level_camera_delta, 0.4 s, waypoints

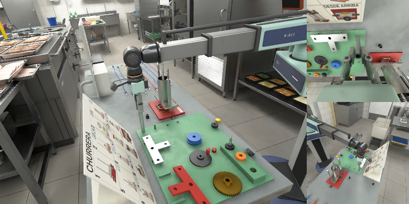R -100 420 710, 0 100 -1, -33 0 94, 17. Base. Camera 568, -5 49 87, 100 9 0

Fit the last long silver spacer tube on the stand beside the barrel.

R532385594501501500483 B500500500
